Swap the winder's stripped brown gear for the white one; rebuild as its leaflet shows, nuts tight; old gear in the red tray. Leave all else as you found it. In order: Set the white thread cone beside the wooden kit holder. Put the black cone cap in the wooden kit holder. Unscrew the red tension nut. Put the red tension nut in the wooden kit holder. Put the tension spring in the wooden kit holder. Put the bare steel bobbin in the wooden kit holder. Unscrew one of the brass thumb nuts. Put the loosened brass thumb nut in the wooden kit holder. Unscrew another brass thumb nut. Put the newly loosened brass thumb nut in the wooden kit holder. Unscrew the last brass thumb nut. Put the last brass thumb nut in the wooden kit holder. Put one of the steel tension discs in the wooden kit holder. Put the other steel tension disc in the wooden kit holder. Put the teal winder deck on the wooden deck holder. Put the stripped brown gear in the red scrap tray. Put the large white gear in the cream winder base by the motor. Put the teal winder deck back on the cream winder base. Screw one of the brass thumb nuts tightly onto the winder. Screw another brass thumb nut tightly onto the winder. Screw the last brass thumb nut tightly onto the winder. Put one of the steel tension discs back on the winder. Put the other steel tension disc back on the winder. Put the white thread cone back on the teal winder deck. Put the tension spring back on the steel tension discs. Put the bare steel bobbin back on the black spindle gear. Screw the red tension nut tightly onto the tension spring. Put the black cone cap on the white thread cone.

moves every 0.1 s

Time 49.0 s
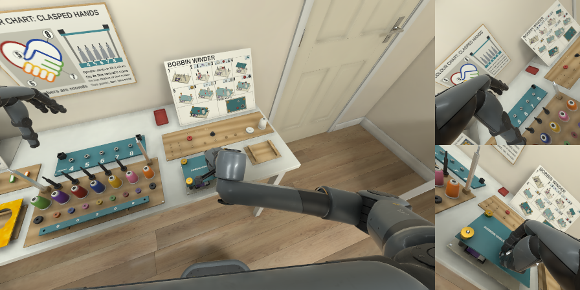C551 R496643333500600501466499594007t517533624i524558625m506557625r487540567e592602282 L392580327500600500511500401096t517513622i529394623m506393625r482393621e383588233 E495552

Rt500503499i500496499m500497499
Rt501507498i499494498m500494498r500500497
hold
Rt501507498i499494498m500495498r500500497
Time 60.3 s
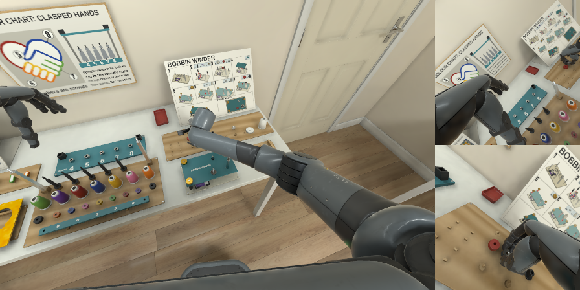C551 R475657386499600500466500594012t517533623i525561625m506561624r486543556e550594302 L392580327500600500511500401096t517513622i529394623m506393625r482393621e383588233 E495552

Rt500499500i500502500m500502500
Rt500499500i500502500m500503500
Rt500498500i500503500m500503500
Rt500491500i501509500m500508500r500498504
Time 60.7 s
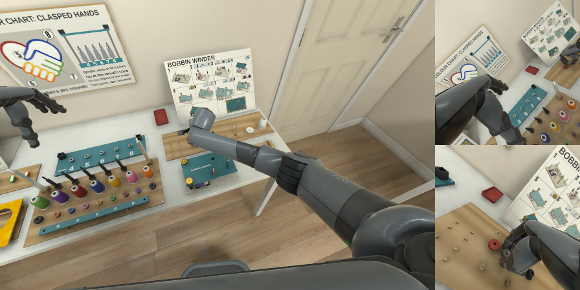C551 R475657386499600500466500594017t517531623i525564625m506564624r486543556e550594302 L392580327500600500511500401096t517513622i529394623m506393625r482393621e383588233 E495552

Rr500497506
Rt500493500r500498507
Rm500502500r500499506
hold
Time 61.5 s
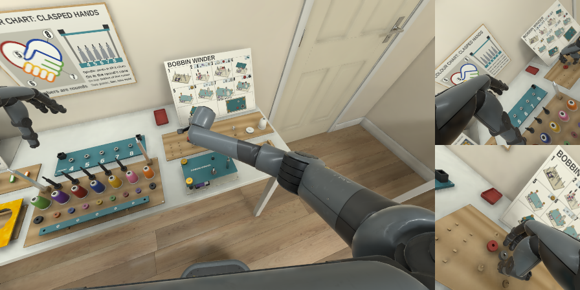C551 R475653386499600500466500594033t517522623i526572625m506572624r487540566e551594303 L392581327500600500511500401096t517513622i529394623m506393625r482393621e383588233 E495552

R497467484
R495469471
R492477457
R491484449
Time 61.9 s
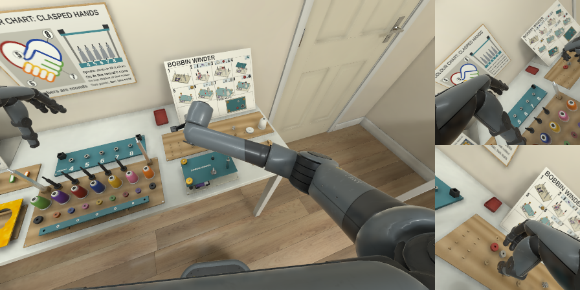C551 R473641374499600501466499594034t517522623i526572625m506572624r487540567e559595302 L392580327500600499511499401096t517513622i529394623m506393625r482393621e383588233 E495552

R490487447e512511489
R490488447e508510490
R490490446e504511489
R491500456
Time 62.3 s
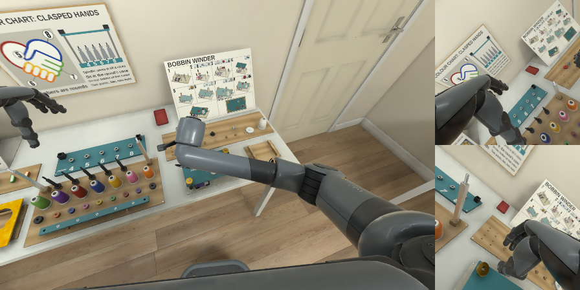C551 R469635350499600501466499594034t517522623i526572625m506572624r487540567e563600297 L392581327500600499511500401096t517513622i529394623m506393625r482393621e383588233 E495552

R494516472
R497523486
R499520495
R500512499
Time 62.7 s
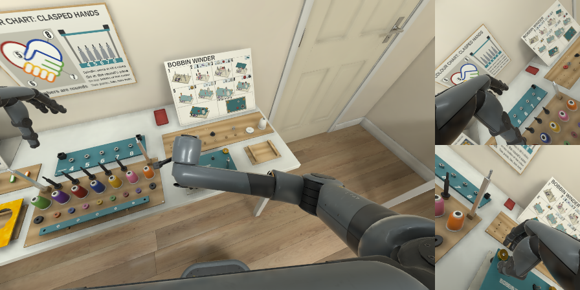C551 R467643343499600500466499594034t517522623i526572625m506572624r487540567e563604293 L392581327500600500511500401096t517513622i529394623m506393625r482393621e383588233 E495552

R500505500
hold
hold
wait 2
Rt500504500i499494499m500496500
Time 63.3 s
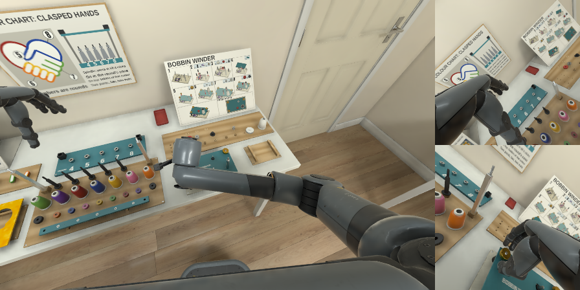C551 R467644343499600500466500594034t517522623i526572625m506572624r487540567e563604293 L392581327500600500511500401096t517513622i529394623m506393625r482393621e383588233 E495552

Ri499494499
Ri500495500m500495500
Rt500503500i500497500m500495500
Rt500503500i500496500m500495500
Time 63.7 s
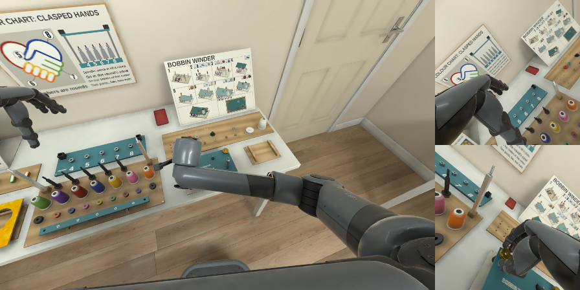C551 R467644343499600500466500594025t517525623i525567624m506567624r487540567e563604293 L392581327500600500511500401096t517513622i529394623m506393625r482393621e383588233 E495552

Rt500503500i500501500m500495500
Rt500503500m500501500
Rt500503500m500501500
Rt500499500i500499500m500499499
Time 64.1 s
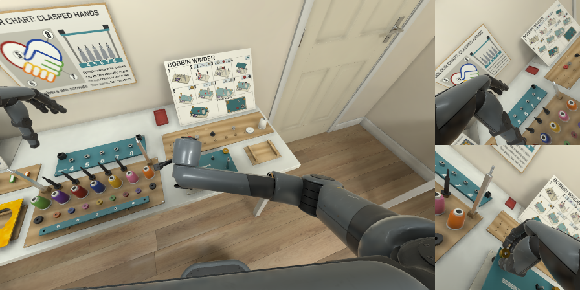C551 R467644343499600500466500594021t517529623i525567625m506565625r487540567e563604293 L392581327500600500511500401096t517513622i529394623m506393625r482393621e383588233 E495552

Rt501513496i499492498m500490496r500500499
Rt502523492i499487497m500486495r500500497
Rt502524491i499487496m500486495
R501499499500489500500t503529488i499486495m500486494r500500497
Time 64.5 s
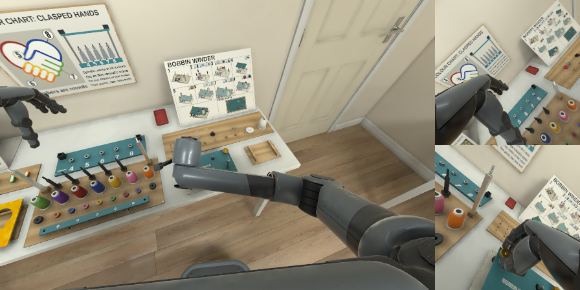C551 R467644343499600500466500594016t517531623i525564624m506562624r487540564e563604293 L392581327500600500511500401096t517513622i529394623m506393625r482393621e383588233 E495552

R501500500500471500500t504533485i499484494m500483492r500500497
R501500500500459500500t505534484i499482493m500482491r500500497e528477516
R501500500499455500500t506536482i498481492m500481490r500500497
R501501500499454500500t506540479i498478491m500479489r500500497
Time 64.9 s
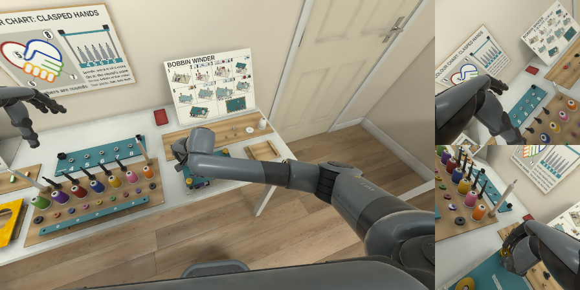C551 R467644343500600500422500563015t517532622i525565624m506562624r487540561e572596299 L392580327500600500511500401096t517513622i529394623m506393625r482393621e383588233 E495552

R501501500499454500500t507543475i498475490m500477487
R501501500500465500500r500501498
R501500500500483500500
Rr500501499
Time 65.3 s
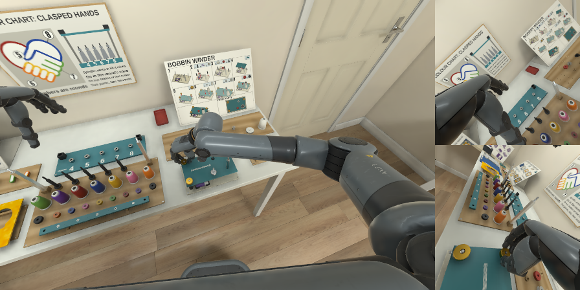C551 R468644343499600501402499518014t516533622i525565624m506562624r487541558e574585306 L392581327500600500511500401096t517513622i529394623m506393625r482393621e383588233 E495552

hold
Ri498475489m500476486r500501499
Rt504523491i499487496m500487494
Rt500499500i500499500m500499500r500499500
Ri500501500m500501500r500499501
Rt500499500i500501500m500502500
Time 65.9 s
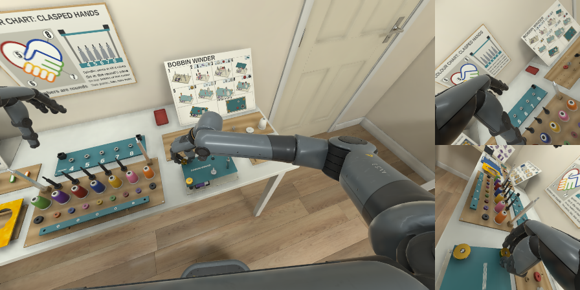C551 R468644343499600500402499518018t516530622i525567625m506564625r487541557e574584306 L392581327500600500511500401096t517513622i529394623m506393625r482393621e383588233 E495552

Rt500499500i500502500m500502500
Rt500498500i500502500m500502500
Rt500491500i501508500m500508500r500499503
Rt500492501m500509500r500499506
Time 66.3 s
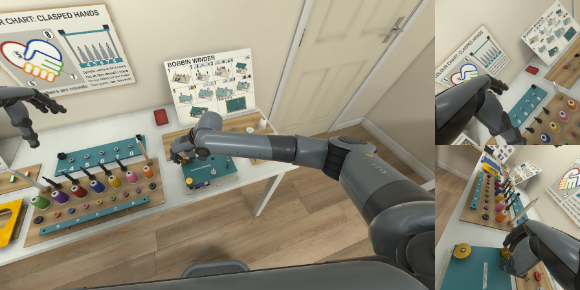C551 R468644343499600500402499518029t516525623i526572625m506570625r487540559e574584306 L392581327500600500511500401096t517513622i529394623m506393625r482393621e383588233 E495552

Rt501494501i500504500m500506500
R500500500i500499500m500501500r500500505
R500500500500510500500i500497500
R500500499500529500500r500500503
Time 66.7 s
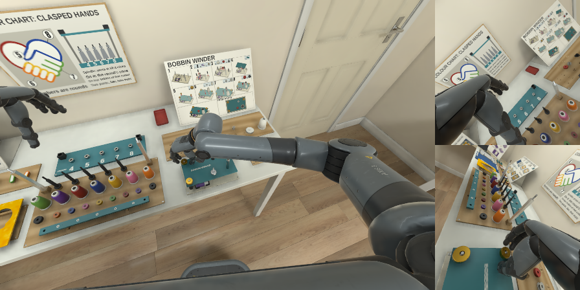C551 R468644343500600500404500530035t517521623i526573625m506573625r487540565e575586306 L392581327500600500511500401096t517513622i529394623m506393625r482393621e383588233 E495552

R499500498500542500500m500499500
R498499498501545501500
R498499499501546500500
R498499500501546500500
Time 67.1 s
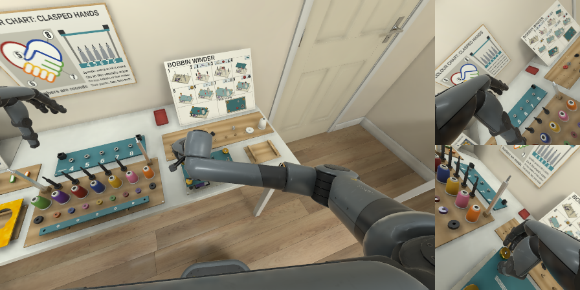C551 R467644343499600500445500583034t517521623i526572625m506572625r487540567e570599297 L392580327500600500511500401096t517513622i529394623m506393625r482393621e383588233 E495552

R498500503501536500500
R497501508501517500500e482503500
R500501512500504499500
R506500514
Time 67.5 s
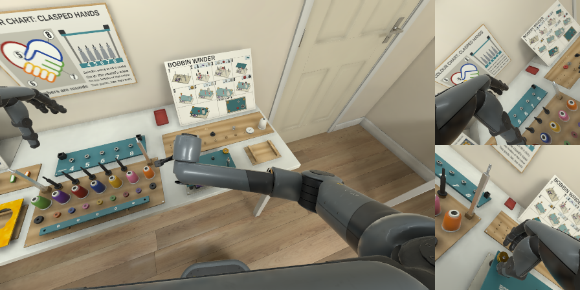C551 R467645346499600500466500594038t517517624i526572625m506572625r487540567e563603295 L392581327500600500511500401096t517513622i529394623m506393625r482393621e383588233 E495552

R507500515t500503500
R502500517t500506500
R493500515t500509499
R484499509t502510499
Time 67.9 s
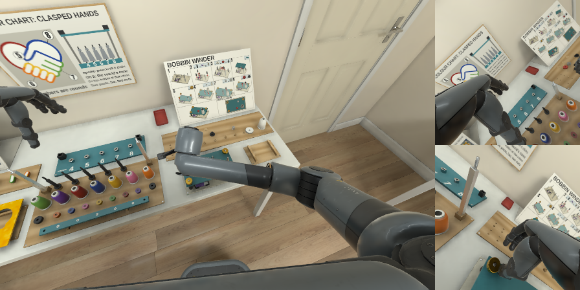C551 R467645352500600500466500594036t513519624i526572625m506572625r487540567e561601296 L391581327500600500511500401096t517513622i529394623m506393625r482393621e383588233 E495552

R481499501t504510499
R482499491t506507500
R487499483t507502500
R497500481t505497501 L499499498
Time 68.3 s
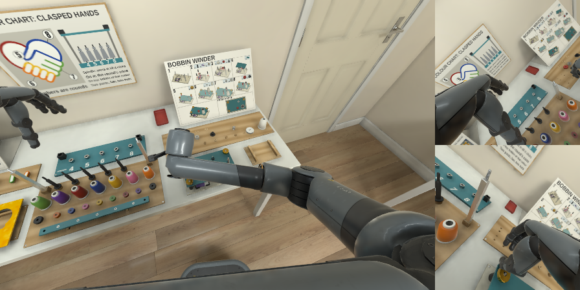C551 R461644349499600500466500594025t519531622i526572625m506572625r487540567e557601297 L392581327500600499511499401096t517513622i529394623m506393625r482393621e383588233 E495552

R508501485t502494501 L501499499
R516501492t500492501
R518501500t497491501
R518502508t495492501e514497502
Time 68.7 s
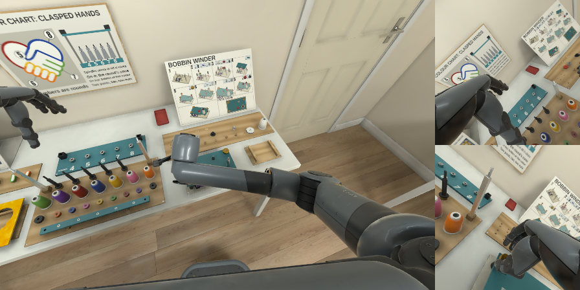C551 R467644346499600500466500594037t523519624i526572625m506572625r487540567e561603295 L392581327500600500511500401096t517513622i529394623m506393625r482393621e383588233 E495552

R513501516t493497500 L501500501
R504500519500500500500t493503500 L501500502
R494500516t495506500
R484500509t499508500 L498501500
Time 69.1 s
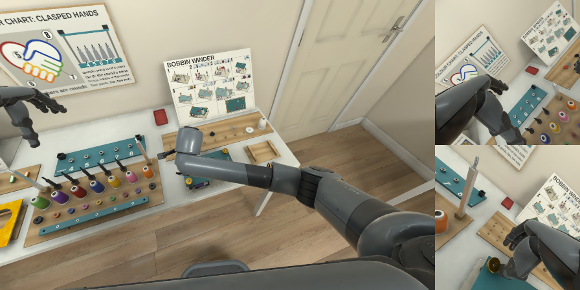C551 R467645352500600500466500594040t512516624i526572625m506572625r487540567e561601296 L392580327500600499511500401096t517513622i529394623m506393625r482393621e383588233 E495552

R481499500t502508500
R481499491t506508500 L499500499
R486499484t509503500 L499500499
R494500480t509496501 L498500498
